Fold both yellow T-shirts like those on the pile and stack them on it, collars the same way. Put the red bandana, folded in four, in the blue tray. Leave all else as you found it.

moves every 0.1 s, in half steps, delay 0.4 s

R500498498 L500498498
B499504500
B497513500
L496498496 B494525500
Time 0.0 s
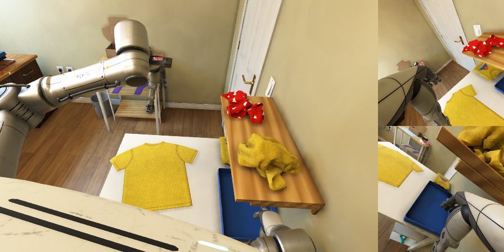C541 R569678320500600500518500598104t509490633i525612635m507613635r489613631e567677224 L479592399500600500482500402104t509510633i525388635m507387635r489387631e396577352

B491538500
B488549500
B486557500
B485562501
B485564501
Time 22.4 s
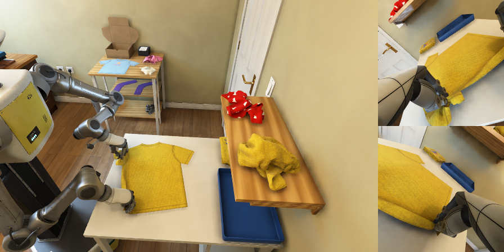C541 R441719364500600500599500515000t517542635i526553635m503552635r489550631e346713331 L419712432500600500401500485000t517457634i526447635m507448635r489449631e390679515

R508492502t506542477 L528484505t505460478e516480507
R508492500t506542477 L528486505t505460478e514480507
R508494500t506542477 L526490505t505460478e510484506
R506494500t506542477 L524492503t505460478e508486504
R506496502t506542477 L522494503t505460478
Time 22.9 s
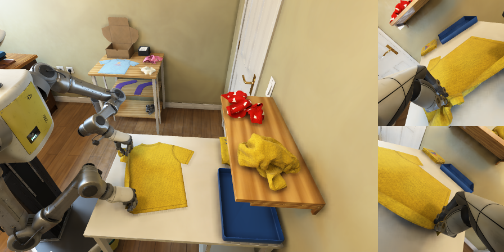C541 R443716365500600500599500515000t517542635i526553635m503552635r489550631e350712332 L426707433500600500401500485000t517457634i526447635m507448635r489449631e394675515

R506496502t506542477 L520494505t505460478
R504498500t506542477 L516496503t505460478
R502498500t506542477 Lt505460478
Rt506542477 L500498500t505460478
Rt506542477 Lt505460478
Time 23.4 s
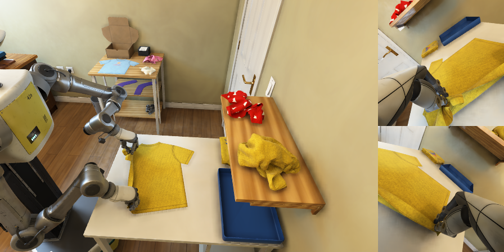C541 R445715365500600500599500515000t517542635i526553635m503552635r489550631e353712332 L433705434500600500401500484000t517457634i526447635m507448635r489449631e396671517

Rt506542477 Lt505460478
Rt506542477 Lt505460478
Rt506542477 Lt505460478
Rt506542477 Lt505460478
Rt506542477 L500498500t505460478
R500496500t506542477 L506496502t505460478
R504492500498498500500t506542477 L514496503t505460478
R506494502t506542477 L518496503t505460478
R506498502t506542477 L522498503t505460478
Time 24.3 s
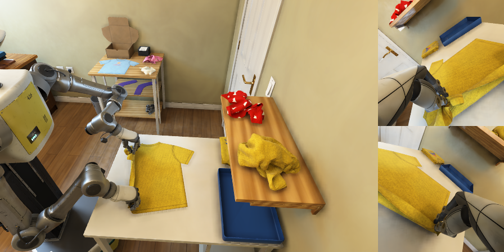C541 R446715365500600500599500515000t517542635i526553635m503552635r489550631e354712332 L435705435500600500401500485000t517457634i526447635m507448635r489449631e397670517

R506500500t506542477 L524502505t505460478
R506498500t506542477 L524504505t505460478
R508500502t506542477 L526506505t505460478
R508502502t506542477 L528508503t505460478e506490502
R508504502t506542477 L528510505t505460478e506490502
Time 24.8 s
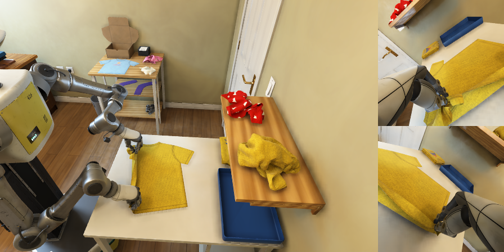C541 R447714365500600499599500516000t517542635i526553635m503552635r489550631e356712332 L439705435500600500401500485000t517457634i526447635m507448635r489449631e398669517

R508506500t506542477 L526512505t505460478e504494502
R508508500t506542477 L526514503t505460478
R506508500t506542477 L526518503t505460478
R506508502t506542477 L522520503t505460478
R506508502t506542477 L520520505t505460478
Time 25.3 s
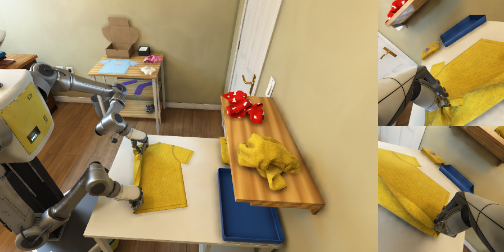C541 R450715366500600499599500516000t517542635i526553635m503552635r489550631e358711333 L446707437500600500401500484000t517457634i526447635m507448635r489449631e399667518

R506510502t506542477 L518520505t505460478
R504510500t506542477 L516522503t505460478
R502510500t506542477 L512522503t505460478
R502508500t506542477 L510520502t505460478
R502508500t506542477 L508520502t505460478
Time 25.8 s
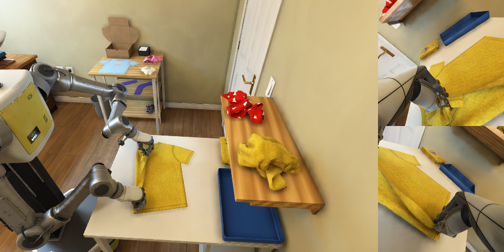C541 R452717366500600500599500516000t517542635i526553635m503552635r489550631e359711333 L452712437500600500401500485000t517457634i526447635m507448635r489449631e399667518

R500508500t506542477 L506518502t505460478
R500508500t506542477 L504516500t505460478
R500506500t506542477 L502512500t505460478e502498498
Rt506542477 L500506500t505460478
R498500500t506542477 Lt505460478
